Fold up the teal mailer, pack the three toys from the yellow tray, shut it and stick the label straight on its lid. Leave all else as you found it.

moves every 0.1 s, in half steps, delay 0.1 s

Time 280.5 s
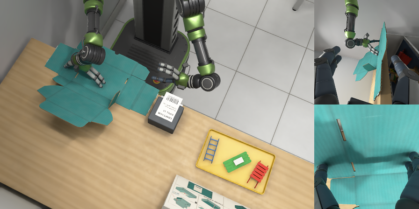C571 R426868412495599487589499455126t500404631i512594633m488593635e440803497 L508859413406475522476597506120t500569646i512432646m488432646e542806467

Rt500505503i500497502 L414502557502504512500
L405496562503504510500
Rm500498501 L416484556505504511500
Ri500497502m500499500 L440468541505502511500
Rt500503502 L463450521503500508500
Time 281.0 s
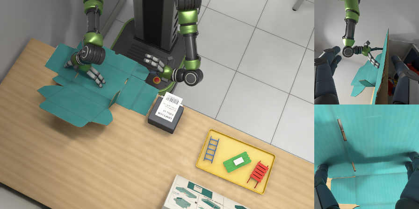C571 R426868412495599487589499455126t500405632i512595633m488592635e440803497 L490857425409466525467594509120t500569646i512432646m488432646e539807477

Rt500502502i500498502 L479438503501498506500
Rt500502501i500498501m500501500 L485432490
Rt500502501 L483432476502498500500
Ri500498501 L475438462503496496500t500494502
L464448451506496489500t500492502
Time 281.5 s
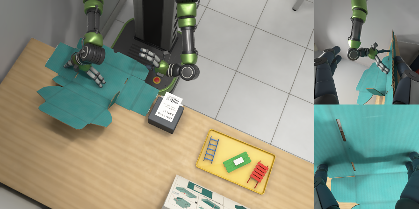C571 R426868412495599487589499454126t500404632i512595633m488594634e440803497 L487844423409465523467594510126t500575643i512432646m488432646e538806484

L457458446504498482500t500491503
Rt500503502m500499500 L453468443501500478500t500491503
Ri500498502 L451478445491504475500t500491503
L450490447481510473500t500491503
Rt500502501i500498501 L457496456479510479500
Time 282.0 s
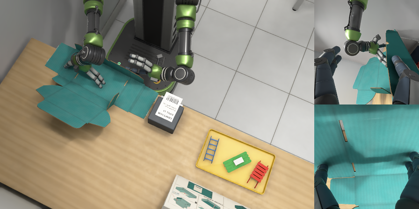C571 R426868412494599487589499454126t500405632i512596632m488593634e440803496 L477839412405482525484598509119t500568646i512432646m488432646e539807478

L473500472483508488500
hold
Rt500501501 Lt500499500
Rm500501500 L496500497498498500500
Lt500501500
Rt500504502i500496502m500499500 Lt500502500
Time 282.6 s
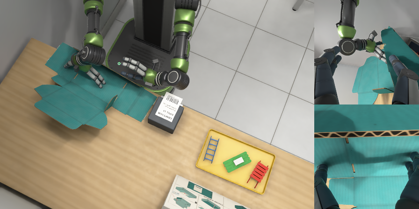C571 R426868411494599487589499454126t500403631i512596633m488594634e440803496 L474839408405489530490599504115t500564647i512432646m488432646e539807474

Rt500507504i500494503m500496502 Lt500503499
Rt500510506i500492505m500494504 Lt500504499
Rt500508505i500493504m500496503 L508494515500498502500t500513497i500492499m500492499
Rt500505504i500495504m500498502 L527478542503496504500t500523492i500485495m500485495
Rt500504503i500496503m500499501 L548474565505496507500t500524490
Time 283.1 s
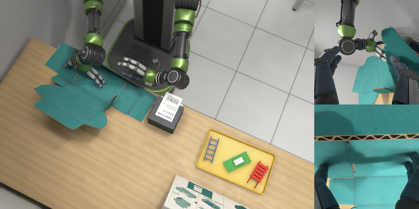C571 R426868412494599487589499454126t500405632i512595633m488592635e440803496 L475838409405489529489599504126t500571646i512428646m488428646e539807477

Rt500503502i500496502m500500499 L565482573499502506500t500518490
Rt500505503i500495503m500499500 L572504554492512503500t500510493
Rt500506504i500494504m500498501 L568524519482522496500t500499500
Rt500505503i500495503m500499501 L555534483479526489500t500493504
Rt500503502i500496502 L535530460478526481500
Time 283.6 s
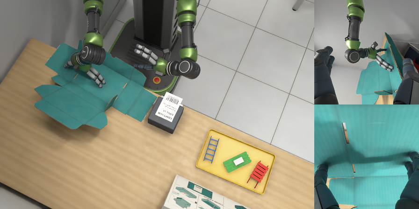C571 R426868412494599487589499454126t500405632i512596633m488592635e440803496 L488837420407489535489599500126t500591636i512417642m488417642e538807482

Ri500497502m500501500 L507514450481520479500t500495503
Rt500502502 L473492448484510482500
L447478455493504491500
Rt500503502 L432470467501502504500
Rt500506504i500495503m500497501 L429476489508500515500t500499501
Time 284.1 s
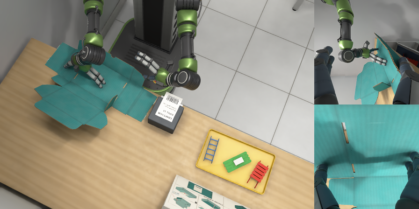C571 R426868412495599487589499454126t500403631i512596633m488593635e440803496 L486839410411504546499600491126t500586639i512417642m488417642e539807470

Rt500510506i500492505m500495503 L427486517510500519500
Rt500511507i500491506m500493504 L434500544508500517500t500496502
Rt500509506i500492505m500495503 L445514567t500494503
Rt500507505i500494504m500498502 L463520564503500506500
Rt500505503i500495503m500499500 L482514542t500497501
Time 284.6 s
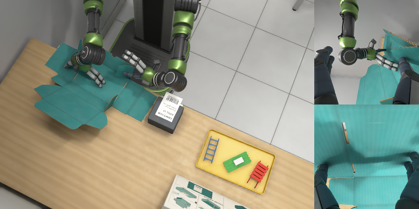C571 R426868412494599487589499454126t500405632i512595633m488591635e440803497 L473837415412493546489599495126t500583641i512417642m488417642e539807475

Rt500504503i500496503m500499500 L494506517t500499500
Rt500503502i500497502m500500499
Rm500501500 Lt500501499
Rt500502502i500497502m500501500 Lt500502499
L508492485500504500500t500503499
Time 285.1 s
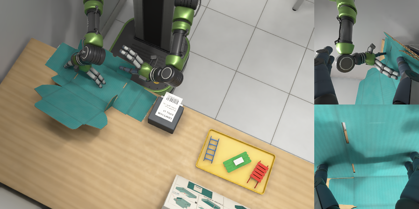C571 R426868412494599487589499454126t500404632i512596633m488592634e440803497 L471839419412491546488599496126t500581641i512417642m488417642e539807476

L521482450500510498500
Rt500506503i500495503m500498501 L538474422495510491500t500503499
Rt500509506i500493505m500495503 L554474414486504482500
Rt500512507i500490506m500493504 L555482419477496473500
Rt500509506i500492505m500495503 L543494421470490466500
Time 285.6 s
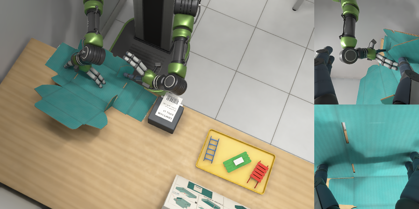C571 R426868412494599487589499454126t500404632i512596633m488592635e440803497 L478835406413499550494599492126t500585640i512417642m488417642e538806464

Rt500507505i500494504m500497502 L513506417471488462500t500499500
Rt500505503i500495503m500499501 L480518409473488460500
Rt500504503i500496503m500501500 L453526401477488459500
Rt500503502i500497502 L441532399479488459500
L438532401479488461500
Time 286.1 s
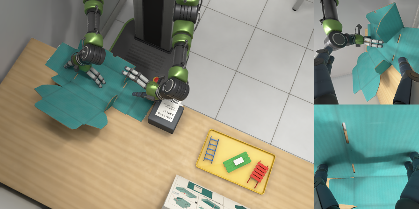C571 R426868412494599487589499454126t500404632i512596633m488592635e440803497 L478839386414533540524593474126t500584640i512417642m488417642e535804453

L440532403479488461500
Rt500505503i500495503m500498501 L450532419482490467500
R501512506t500505504 L465534447487492476500
R501510506 L485536478
R501506506t500505503 L498530500
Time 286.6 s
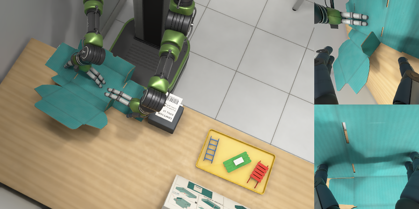C571 R426868412494599487589499454126t500404632i512596633m488592635e441803497 L467847369423557528547581465126t500584640i512417642m488417642e528800441

R501504506 L508522513
R501502508500496498500t500504502i500496502m500499500 L515512524
R503502508500494498500t500503502i500497502m500501500 L520508533500500500500
R505502509498492500500t500501501i500498501m500501499 L522506535t500504499
R507502509498490500500i500499501m500502499 L524506535t500505498
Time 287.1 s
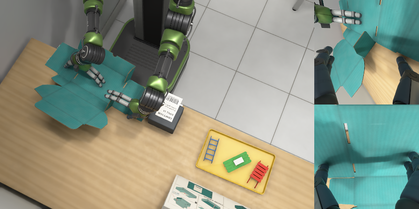C571 R426868412495599487590499456126t500406632i512594634m488592635e440803498 L469850371424559527548580463126t500580642i512417642m488417642e530802446

R507502511498490500500 L524506535t500506497
R507504511500488500500 L526506536t500507496
R507504511500488500500 L524506535t500508496
R505506507t500501500i500499500 L520506531t500509496
R503510504498494500500i500499500 L513506522t500509495
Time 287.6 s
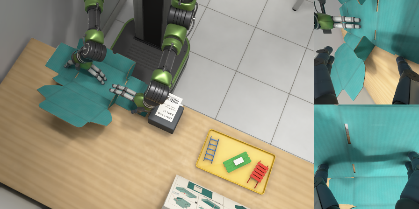C571 R427868414496599487593499463126t500405632i512594634m488593634e441804501 L474850377424559526548579463126t500581642i512417642m488417642e532804453

R502516502 L506496513t500509495
R502520502i500500501 L503474504t500509494
R502522502 L510460515505498509500
R502522502i500499500 L523458541501498520500
R502524502 L541470574498498532500t500498501
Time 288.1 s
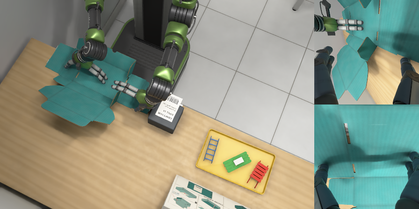C571 R428868414496599486594499465126t500405632i512596633m488593634e441804501 L476845380422557527546581464126t500590637i512417642m488417642e534805456

L553482600495500542500t500495503
Ri500499501 L562488611494500548500t500494504
Rt500501501 L563490617493500550500
L563492619495498552500t500498501
R502524502500500498500 L563492619495498552500
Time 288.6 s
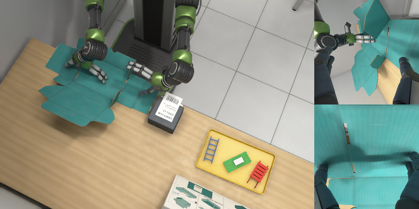C571 R428868414496599486594499465126t500404632i512595633m488593634e441804501 L488841402408530524519590460126t500584640i512417642m488417642e539806484

Rt500503502i500498501 L550494597495500542500
Rt500505504i500496503m500498502 L529496556497500526500
Rt500507504i500496503m500497502 L509498521
hold
Rt500508505i500494503m500496502
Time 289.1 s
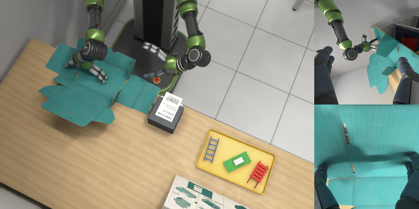C571 R428868414496599486594499465126t500404631i512594633m488593635e441804501 L496839417403509523498591458126t500584640i512417642m488417642e535805495

R499524504i500495504
Rt500505503i500496503m500498501
Rt500504503i500497502m500499500
Rt500503502i500497502m500499500 L499502496
Rt500502502m500500501
Rt500502502i500498501m500501500
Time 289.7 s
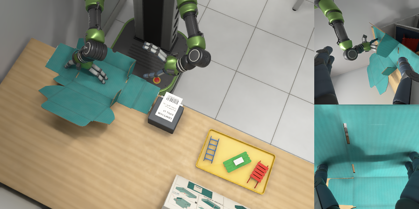C571 R428868414496599486594499465126t500404631i512595633m488592634e441804501 L496840417403509523498591458126t500584640i512417642m488417642e535805495

hold
Rt500504503i500498502m500499500
Rt500508505i500496503m500497502
Rt500511507i500493504m500494503 L500504500t500497503i500504503m500504503
L505518507496502503500t500489505i500512505m500512505
Rt500508505i500494504m500496502 L512534516491504507500t500487505i500513505m500513505
Rt500506504i500496503m500499501 L517544520487504510500t500486503i500513503m500513503
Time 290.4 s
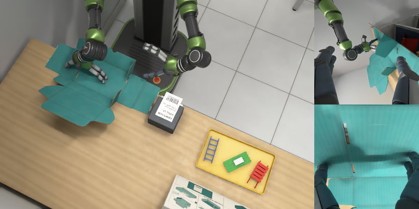C571 R428868414496599486594499465126t500404632i512594633m488591635e441804501 L497842418403508524496590456126t500576644i512426646m488426646e535805495

Rt500505503i500497502 L517550522484504512500t500489501i500511501m500511501
Rt500504503i500497502m500501500 L515558520482502512500t500488500i500512500m500512500
Rt500503502i500498502 L510568517478502511500t500489500i500511500m500511500
Rt500502502 L499576504475498509500t500491501i500506501m500506501
L489578489475498507500t500498500i500502500m500502500
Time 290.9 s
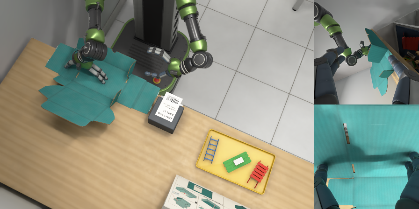C571 R428868414496599486594499465126t500404631i512595633m488593635e441804501 L500855422403503525488582444099t500558646i512442647m488442647e533805493

Rt500504503i500496502m500499500 L475556462481496504500t500493501i500506501m500506501
Rt500507505i500494504m500497502 L467528443490496503500t500481500i500515500m500515500
Rt500510507i500492505m500495503 L473498448t500496500i500502500m500502500
Rt500509506i500494504 L483478463502500500500t500505499i500497499m500497499
Rt500507505i500495503m500498501 L490458481506506499500t500512499
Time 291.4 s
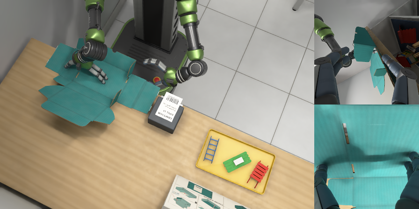C571 R428868414496599486594498465126t500404631i512594633m488591635e441804501 L495861413403502523486576437085t500550646i512449647m488449647e537806486

Rt500506503i500497502m500499500 L491444489510510499500t500509499
Rt500505503m500500499 L487438494514514500500t500505499
Rt500504503i500498502m500501500 L480436497518516500500
Rt500502502i500498501 L469440502522518503500
Rm500501500 L459446507522518503500t500498500
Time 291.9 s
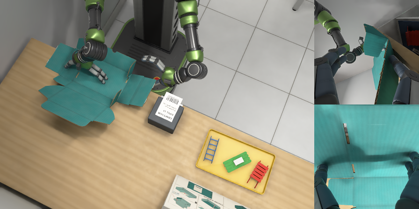C571 R428868414496599486594499465126t500403631i512595633m488593634e441804501 L492848412405499533481583448100t500562644i512445647m488445647e538806484

Rt500504503i500497502m500499501 L450460514520516503500t500496501
Rt500507505i500496503m500497502 L445472517516514502500t500495501
Rt500510507i500494504m500495503 L451484518t500494501
Rt500511507i500493504m500495503 L462492515t500494501
Lt500494501
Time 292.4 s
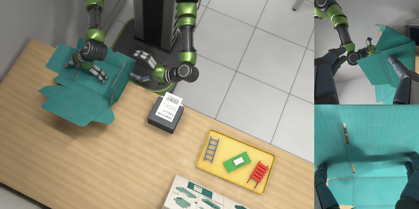C571 R428868414497599486594498465126t500403631i512594633m488592635e441804501 L483842415409494540476588458097t500559645i512445647m488445647e539806483

Rt500509506i500494504 L494502503502500500500t500494501
Rt500508505i500495503m500497501 L524512489502496498500t500495501
Rt500506504i500496503m500498501 L553522477505490495500
Rt500505503i500497502m500499500 L572530475507488493500t500499501
Rt500504503i500497502m500500501 L576532488511490491500
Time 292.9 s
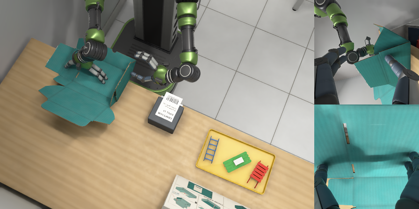C571 R428868414496599486594499465126t500404632i512595633m488592635e441804501 L489844413407496536480589459091t500553646i512445647m488445647e538807482

Rt500503502i500498502m500501500 L572522522518498488500t500501500
L562506549524504485500t500503499
Rt500504503i500497502m500499500 L540498548520506488500
Rt500507505i500494504m500497502 L518496529
Rm500496502
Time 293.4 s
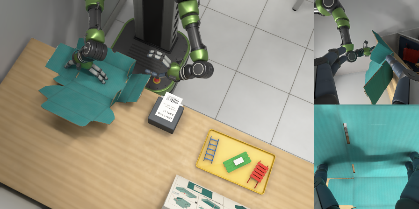C571 R428868414496599486594499465126t500404631i512595633m488593635e441804501 L501847419407498536487595471094t500556645i512445647m488445647e537806485

Rm500497502 L500500500
Rt500506504i500495503m500498501
R499518504t500510506i500490506m500493504 L498494498502500498500
R499492504t500519510i500483509m500486507 L490454501507502495500
R497464504498500498500t500531514i500474512m500477510 L482412502512504487500
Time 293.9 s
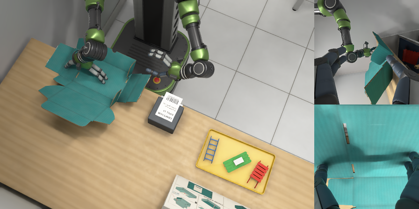C571 R428868414496599487594499465126t500406633i512593634m488589637e441804501 L501845419407499536488596473094t500556645i512445647m488445647e537806485

R489452505495500491500t500534514i500471513m500475510 L474382501515504482500
R479452507490500483500t500529509i500477508m500480507 L464382499513502476500
R470460510489500476500t500542504i500462505m500463505 L443402488505502464500
R468466510487500474500t500498500i500497501m500497501 L422430478496500455500
R477478507492500481500 L434460477493500463500
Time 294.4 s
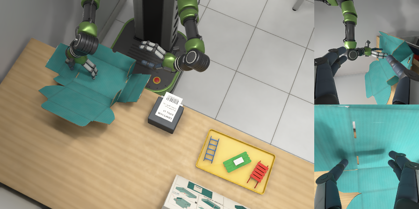C571 R424859415509598481593485465077t500455648i512550649m488550649e439805506 L491823417409517538509597479094t500556645i512445647m488445647e539806485

hold
R496498501t500491498 L488496496
hold
hold
L503498506
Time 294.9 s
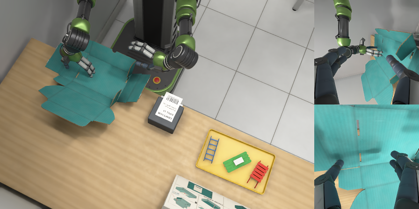C571 R422858415513597480592481466111t500435646i512564647m488563647e438805507 L487821415411526538518596477094t500556645i512445647m488445647e539806483

R499498504 L499496506498500498500
R489490505495500491500 L467494494491498479500
R479482507492500483500 L428496480482496453500
R469474508489502476500 L401510473468494433500
R464472509487502474500 L394528474458490424500
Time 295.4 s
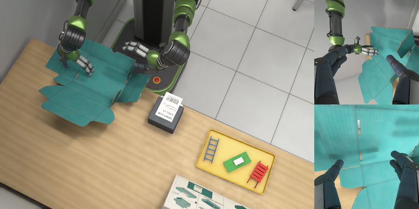C571 R420855416520595476590472466111t500435646i512564647m488564647e437806508 L478822413419548533539587470094t500556645i512445647m488445646e540807478

R464472509488500472500 L396544478450488421500
R466472510488500472500 L402554481446488420500
R467472508488500472500 L413566485452488423500
R467472506487500474500 L427580484457488428500
R467476502489500474500 L448594485466488435500
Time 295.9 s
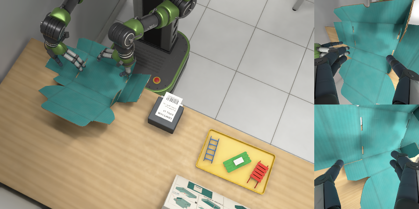C571 R413849417539586468582451469112t500435646i512564647m488564647e434806510 L458836407460592503580537452094t500556645i512445646m488445646e529806467

R468480498489500476500 L464604485475488442500
R469488490491500477500 L481606489484490455500
R470494482491498477500 L489600494490492468500
R471498476493498477500 L496588497494496483500
R469500472493498479500 L500574500
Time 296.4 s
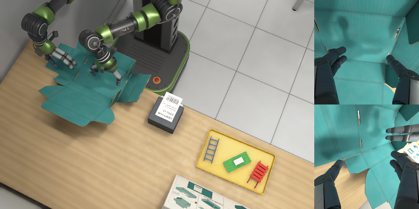C571 R406846414555575463571435474112t500435646i512564647m488564647e430805506 L453858404491599489590503456094t500556645i512445646m488445646e517803463

R470504470493498479500 L504558501
R470506470493498479500 L504544501
R470506470493498479500 L502526500
R470506468492498481500
R470506466494498481500 Li500499501
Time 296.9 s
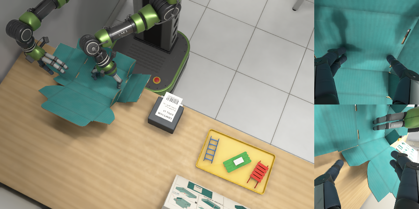C571 R400847408566563460560423479112t500435646i512564647m488564647e422801497 L453864404492599488590502456095t500557645i512445646m488445646e516803462

R470506466494498481500 Lt500499501
R479504477 Li500498502
R489502489497500494500
hold
R502498498500500500500 Lt500498501
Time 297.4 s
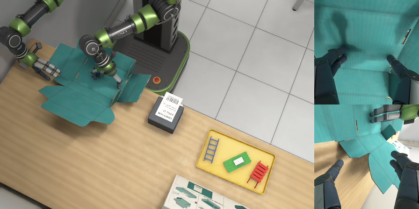C571 R395848403572556459553417482112t500435646i512564647m488564647e416799492 L453864404492599489590502456095t500557645i512446646m488445646e516803462

Li500497502
L504524501t500498502
hold
Li500497501
Li500496501
R501500496
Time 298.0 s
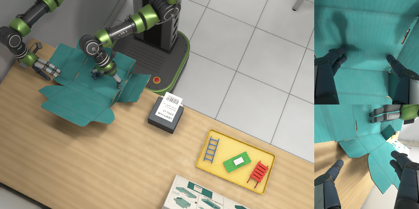C571 R396848403572556459554417482112t500435646i512564647m488564647e416798492 L453864404492599488590502456095t500557646i512446647m488445646e516803462

hold
Lt500499500i500497500
Lt500496500i500502500m500504500
Lt500491500i500506500m500507500
Lt500489501i500508501m500508501
R517504496497500494500 Lt500492501i500505501m500502501
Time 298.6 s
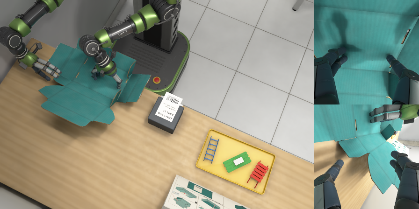C571 R396848403572556459554417482112t500435646i512564647m488564647e416798492 L453864404492599488590502456093t500557645i512445646m488449646e516803462

R545512492490498481500 Lt500494501i500503501m500498500
R563510500488496472500 Lt500496501m500496500
R560494520488496472500 Lt500497501i500502502m500496500
R550470537487498474500
R547452542488498472500 Lt500498501i500501502m500498500
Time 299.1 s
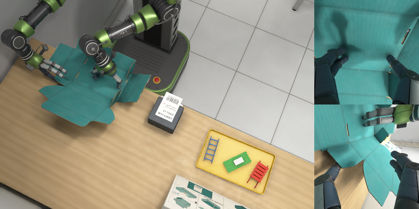C571 R405848404580542457541410489112t500435646i512564647m488564647e419801496 L453864404492599488590502456094t500557645i512445645m488448647e516803462

R555450529490498470500 Li500500501
R566460505492498471500
R569478479493498477500 Lm500499500
R564498460496498483500t500503501
R553516450498498488500
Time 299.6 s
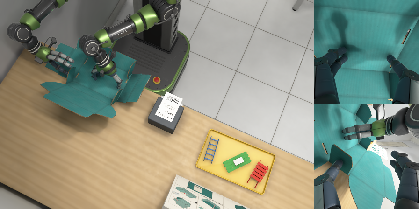C571 R418839407587523456523403496114t500433645i512564647m488564647e423803500 L453864404492599488590502456094t500558645i512446646m488446647e516803462

R537528448497500492500
R524528459497500494500t500502500
R511518475 Lt500498500
R496498503500500502500
R475476539503500506500
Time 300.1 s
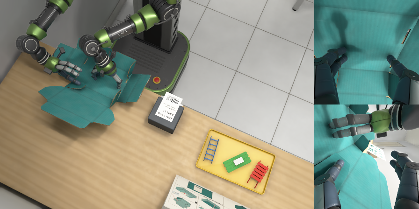C571 R424843399588517456518402497110t500437646i512564647m488564647e422801495 L453864404492599488590502456095t500557645i512445645m488446647e516803462

R455470569506502515500
R438478585509502525500t500499500
R439494593510502532500t500498500 Lm500499499
R450506600513502536500
R475512612514502534500
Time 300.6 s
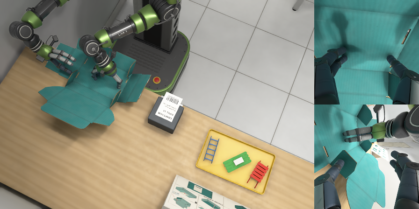C571 R414839414584533456533406492111t500435646i512564647m488564647e426805507 L453864404492599488590502456095t500557644i512445645m488446647e516803462

R502514625514502532500
R525518634513502526500
R539526636511500522500
R546536627508500513500
R549548617
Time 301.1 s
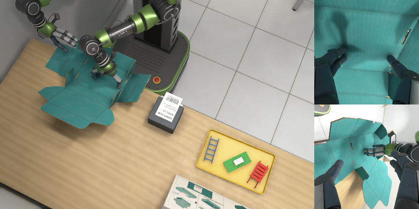C571 R415844442573554458552416483112t500435646i512564647m488564647e443807527 L453864404492599488590502456095t500557644i512445645m488445646e516803462

R556544580499498496500
R563526526492498483500
R553500477487498474500
R527480449488496472500
R502464438485496476500
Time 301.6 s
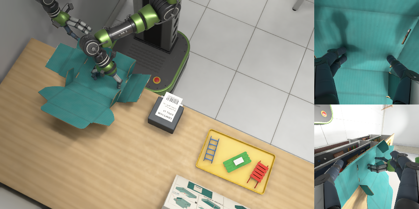C571 R427849452578546457545411487112t500435646i512564647m488564647e450805535 L453864404492599488590502456095t500557644i512445645m488445646e516803462

R496452437481496475500
R512452441477496477500
R539460449472496480500t500501500
R562480462474496486500
R572500477477498493500t500503501
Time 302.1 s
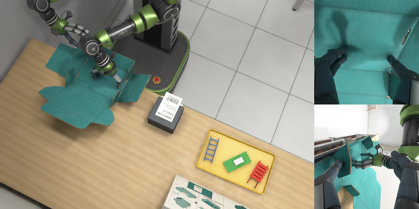C571 R430840440585525454529404503114t500433645i512564647m488564647e446806531 L453864404492599488590502456095t500558644i512445645m488445646e516803462

R570518493484500496500
R562528504491500495500t500503501
R547526508t500502500
R527518506
R498502500
